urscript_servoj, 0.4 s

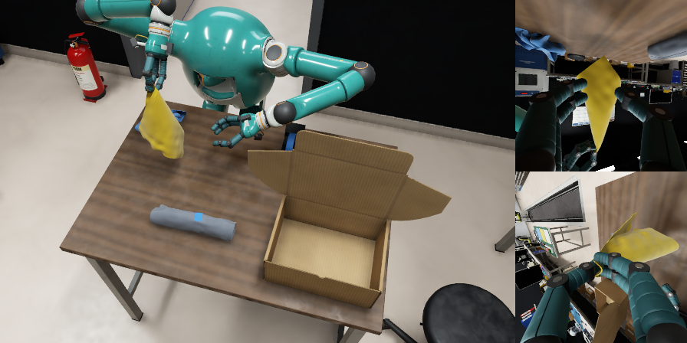R joints 161 56 -78 97 -89 96 76, 522 -48 371, 69 0 -72, -72 0 -69, 0, tips 0 -6 143, 12 -2 142, -12 3 144. L joints 92 102 -57 128 -33 26 40, 476 120 161, 31 -87 -39, 94 33 0, 39, tips 0 29 146, 12 -28 147, -12 -27 147. Torso joints 351. Base. Camera 1321 470 1184, -58 -15 -80, -25 97 1
servoj([2.8042, 0.9734, -1.3548, 1.7002, -1.5488, 1.6838, 1.3186]) # right
rq_move(255) # right
set_thumb([0.000, -0.006, 0.143]) # right
set_index([0.012, -0.002, 0.142]) # right
set_middle([-0.012, 0.003, 0.144]) # right
servoj([1.6020, 1.7764, -0.9995, 2.2258, -0.5712, 0.4525, 0.6904]) # left
rq_move(176) # left
set_thumb([0.000, 0.029, 0.146]) # left
set_index([0.012, -0.028, 0.147]) # left
set_middle([-0.012, -0.027, 0.147]) # left
set_torso([0.351])
set_base([0.000, 0.000, 0.0000])

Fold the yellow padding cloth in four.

servoj([2.8105, 0.9649, -1.3555, 1.6990, -1.5566, 1.6866, 1.3102]) # right
set_thumb([0.000, 0.014, 0.131]) # right
set_index([0.012, -0.011, 0.138]) # right
set_middle([-0.012, -0.011, 0.137]) # right
servoj([1.5883, 1.7820, -0.9927, 2.2289, -0.5464, 0.4448, 0.6597]) # left
rq_move(177) # left
set_thumb([0.000, 0.028, 0.146]) # left
set_index([0.012, -0.027, 0.147]) # left
set_middle([-0.012, -0.028, 0.147]) # left
